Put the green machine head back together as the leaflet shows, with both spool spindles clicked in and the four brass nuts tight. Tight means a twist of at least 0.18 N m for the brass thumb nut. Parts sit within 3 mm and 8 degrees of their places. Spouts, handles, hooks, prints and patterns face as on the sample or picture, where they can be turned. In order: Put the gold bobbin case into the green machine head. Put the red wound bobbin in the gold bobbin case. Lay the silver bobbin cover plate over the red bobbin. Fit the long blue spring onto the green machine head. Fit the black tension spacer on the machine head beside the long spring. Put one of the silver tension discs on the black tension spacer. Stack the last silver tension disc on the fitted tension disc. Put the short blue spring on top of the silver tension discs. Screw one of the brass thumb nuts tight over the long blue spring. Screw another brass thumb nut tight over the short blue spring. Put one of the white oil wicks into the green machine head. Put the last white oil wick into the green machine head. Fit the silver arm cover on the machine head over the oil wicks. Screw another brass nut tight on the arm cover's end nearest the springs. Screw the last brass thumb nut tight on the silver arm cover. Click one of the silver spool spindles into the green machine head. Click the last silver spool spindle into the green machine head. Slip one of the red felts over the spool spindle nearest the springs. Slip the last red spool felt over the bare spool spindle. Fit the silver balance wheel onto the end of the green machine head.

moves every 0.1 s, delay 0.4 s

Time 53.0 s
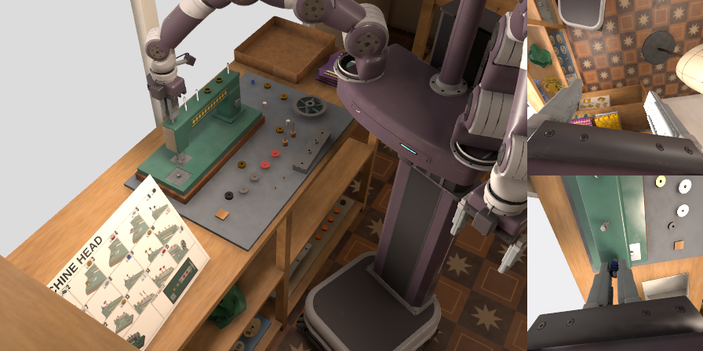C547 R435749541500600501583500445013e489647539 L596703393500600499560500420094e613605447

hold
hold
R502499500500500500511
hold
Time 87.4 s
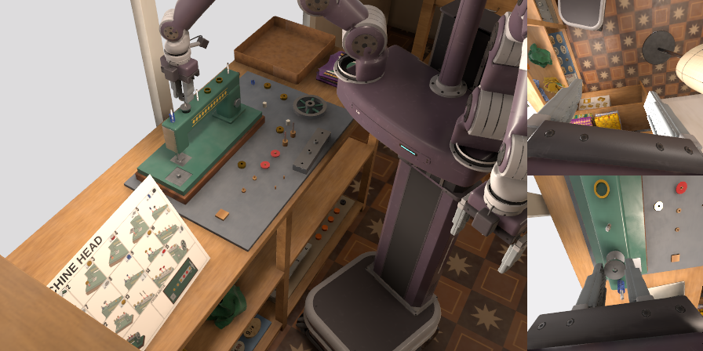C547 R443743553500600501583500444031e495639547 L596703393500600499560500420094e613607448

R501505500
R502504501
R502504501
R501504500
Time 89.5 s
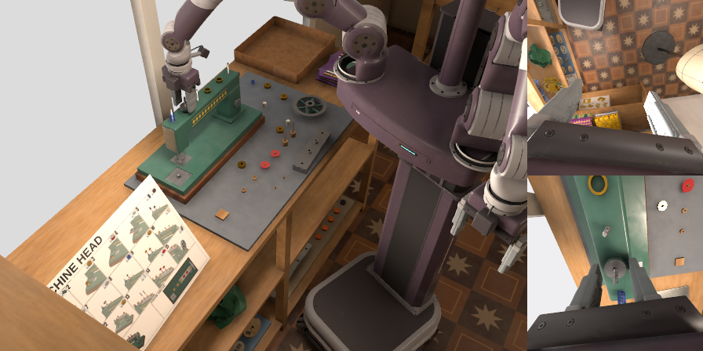C547 R443750553500600501583500444042e492643547 L596703393500600499560500420094e613607448

R510489518
R514495527
R519498537
R523499544500500500486
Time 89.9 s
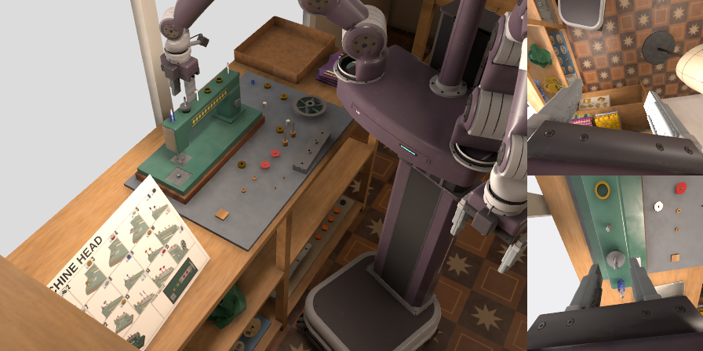C547 R443742554500600501583501444042e496637547 L596703393500600499560500420094e613607448

R525498546
R526499547
R526499547
R525499547
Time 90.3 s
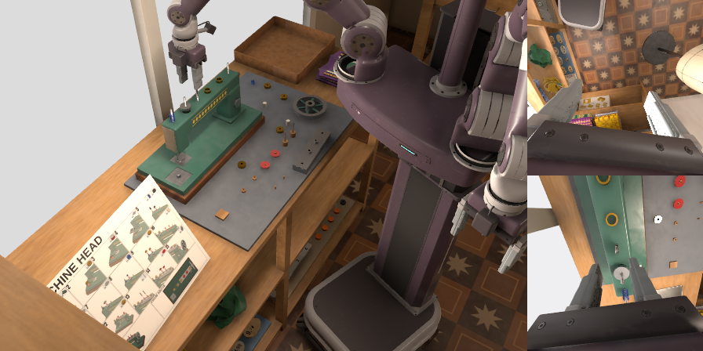C547 R448738563500600500583501444042e500634553 L596703393500600500560500420094e613607448

R524502547
R524506548
R523512547
R522517544501499499500
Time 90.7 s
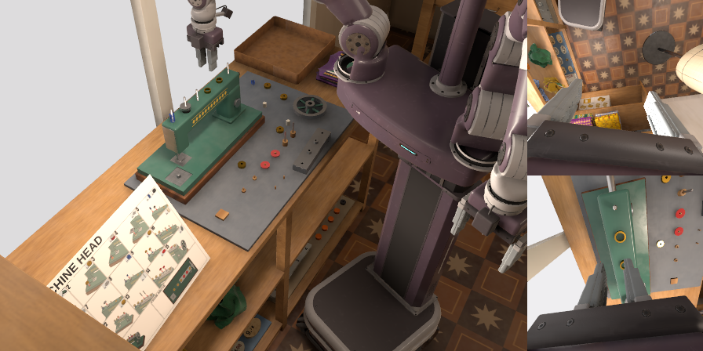C547 R460738585499600500583500444028e505632564 L596703393500600500560500420094e613607448

R521523542
R519529539
R516535536
R514538533
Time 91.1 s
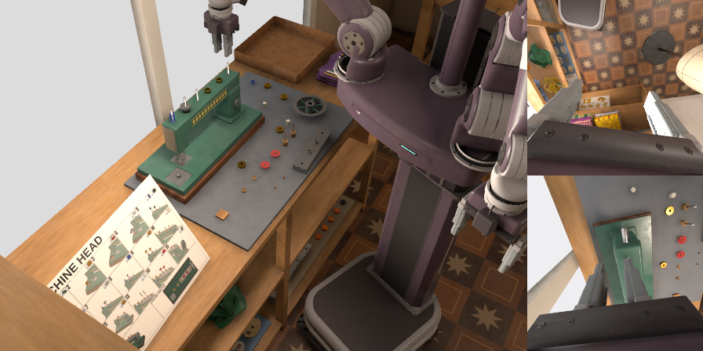C547 R470741606499600499583500444028e510634576 L596703393500600500560500420094e613607448

R514541530
R513543528
R512543527
R511543527
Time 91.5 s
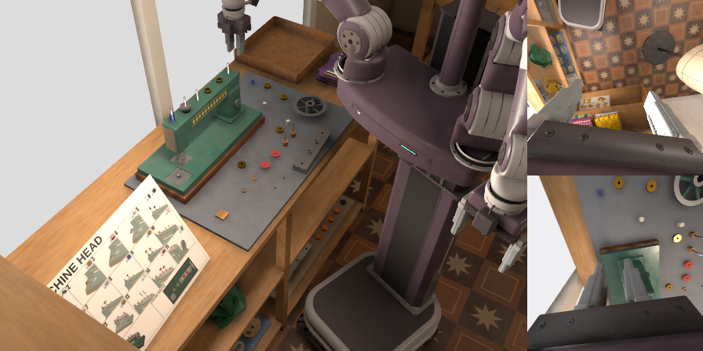C547 R478751621500600499584500445028e512646589 L596703393500600500560500420094e613607448

R511542526
R511540525
R509535522
R508528517
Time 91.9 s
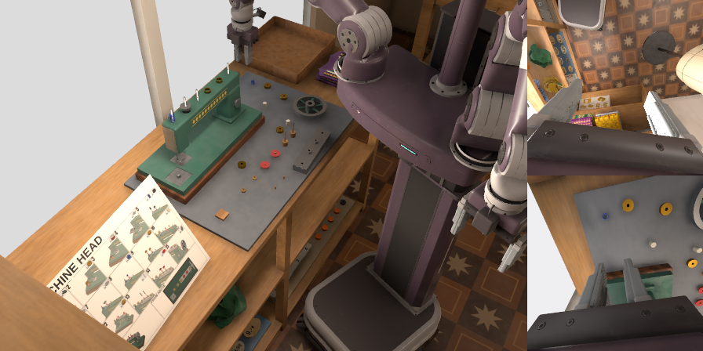C547 R484772636500600499584499445028e514664599 L596703393500600499560500420094e613607448

R505519511
R503511506
R501505503
hold
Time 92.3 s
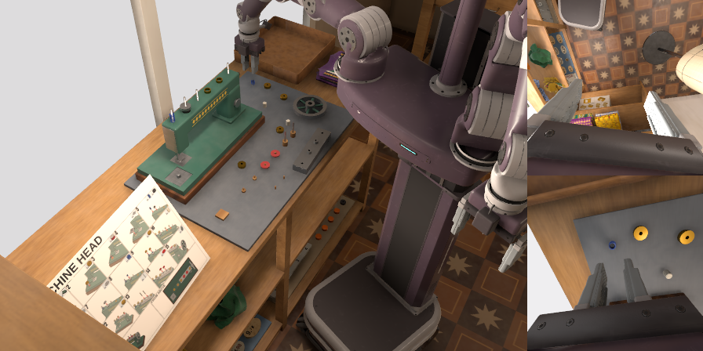C547 R488788646500600499584499445028e517685604 L596703393500600499560500420094e613607448

hold
hold
hold
hold
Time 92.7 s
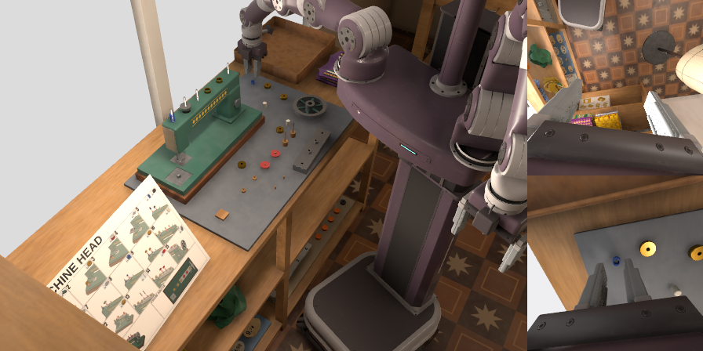C547 R490796651500600500584500445028e519695605 L596703393500600499560500420094e613607448

R500499499
R499499499
hold
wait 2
R501503498
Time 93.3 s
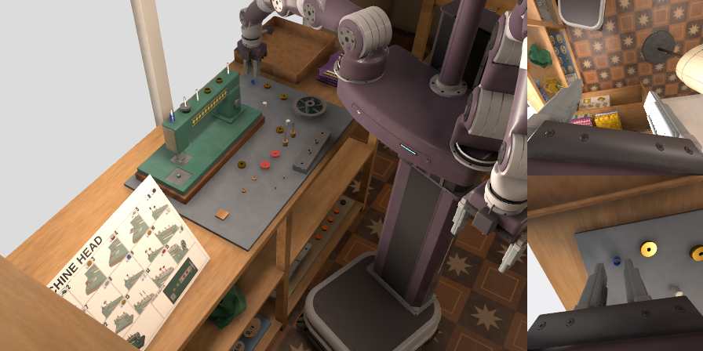C547 R490796651500600500584500445028e519695605 L596703393500600499560500420094e613607448

R501509496
R501514496
R501517497
R501515498500500500500
R501510499
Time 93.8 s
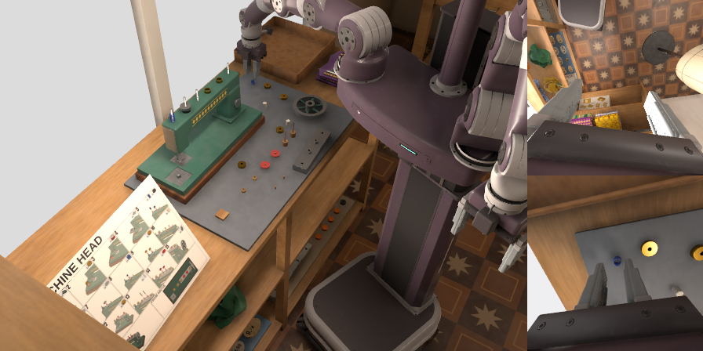C547 R490796651500600500584500445028e519696605 L596703393500600499560500420094e613607448

R500504499
R500501499
hold
hold
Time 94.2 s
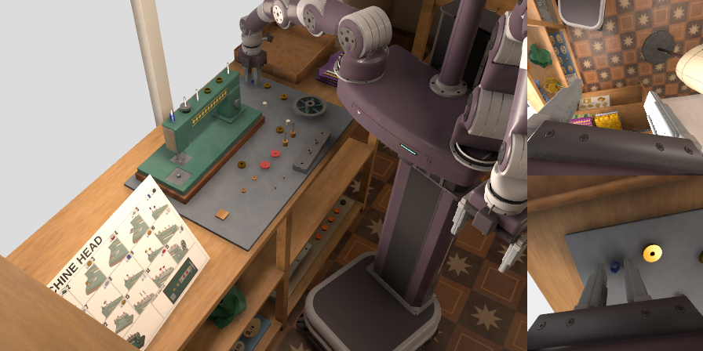C547 R490803650500600500584500445028e520704603 L596703393500600499560500420094e613607448

R501499499500500500472
hold
hold
hold
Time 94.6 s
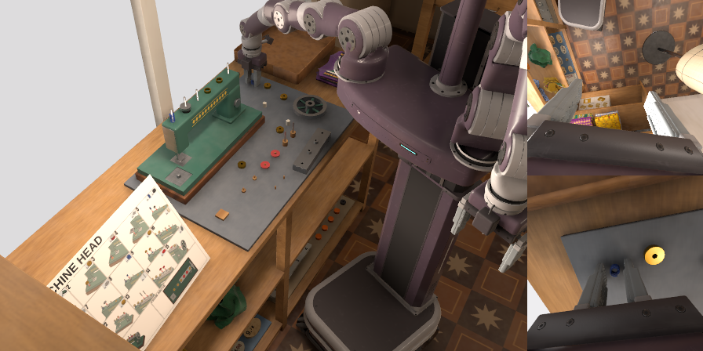C547 R490805649500600500584500445028e520707602 L596703393500600499560500420094e613607448

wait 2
R500493500
R500487499
R498479494
R496470488
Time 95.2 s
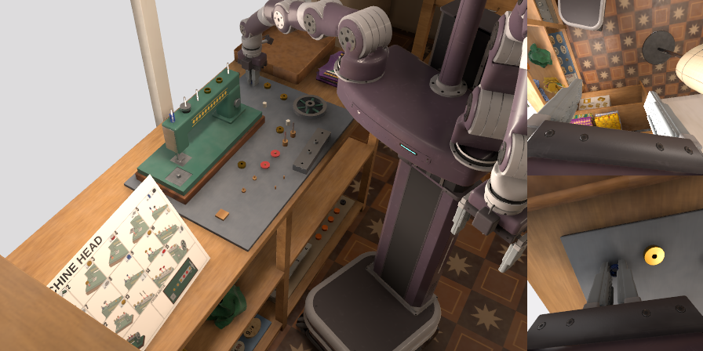C547 R490805649500600500584500445013e520707602 L596703393500600499560500420094e613607448

R493461481
R491455475
R490453472
R490452472
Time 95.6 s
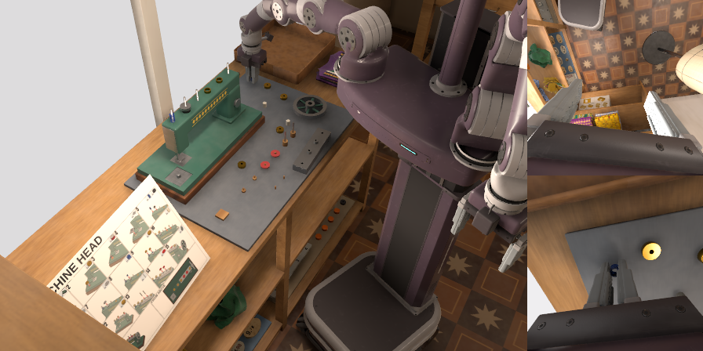C547 R490800649500600500584500445013e519698604 L596703393500600499560499420094e613607448

R489451472
R489452472
R489453471
R489453471
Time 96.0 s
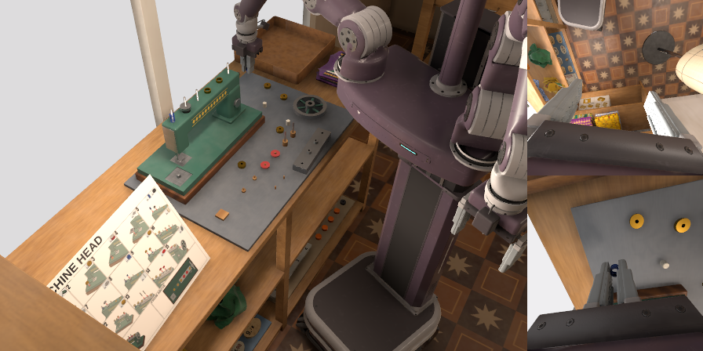C547 R486782640500600501584501445013e514673601 L596703393500600499560499420094e613607448

R487455468
R485459465
R483464461
R481470458
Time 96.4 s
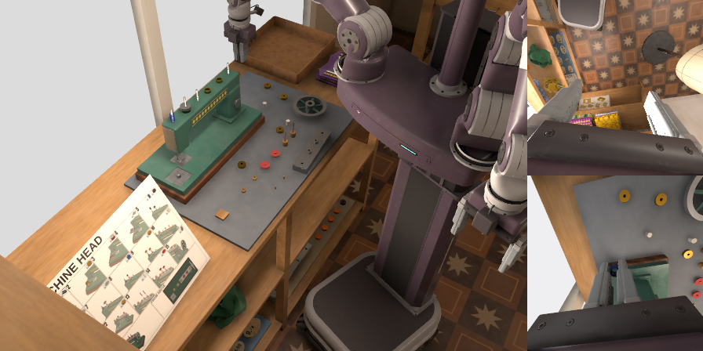C547 R481762628500600501584501445013e512652592 L596703393500600499560499420094e613607448

R479477455
R477482452
R476489450
R475494450
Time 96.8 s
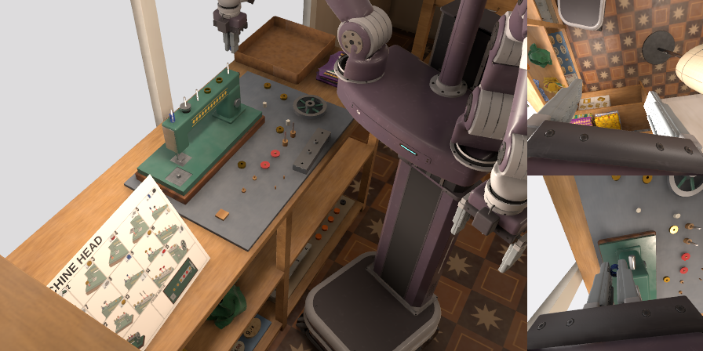C547 R474744613500600501584500445013e512637580 L596703393500600499560499420094e613607448

R475497450
R475498450499500501500
R475499450
R475499451
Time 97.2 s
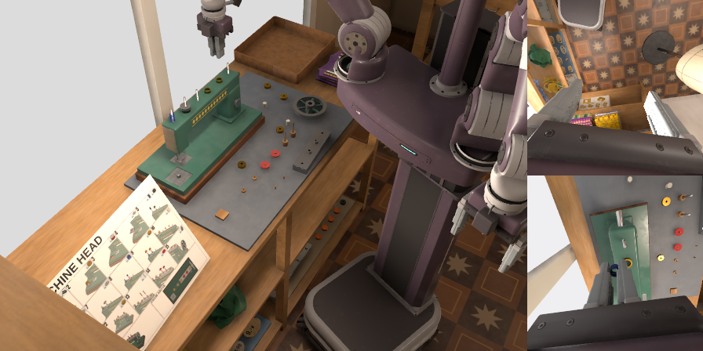C547 R464736593501600501584500445013e508631568 L596703393500600499560499420094e613607448

R478499454
R481499460
R485501469
R490504479
